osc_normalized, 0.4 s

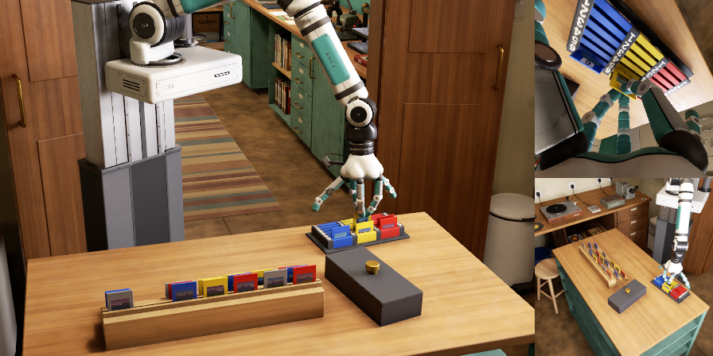R 630 180 85, 12 -5 -99, 65 76 4, 148, tips 0 -119 127, 7 -2 145, 69 95 129, -6 9 147, -10 -4 147. Base. Camera 1633 -1193 858, -65 66 -38, 72 70 0

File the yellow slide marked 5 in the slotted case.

[0.004, 0.002, -0.072, 0.000, 0.000, 0.000, -0.83, 0.000, 0.000, 0.000, 0.000, 0.000, 0.000, 0.000, 0.000, 0.000, 0.000, 0.000, 0.000, 0.000, 0.000, 0.000, 0.000, 0.000, 0.000]
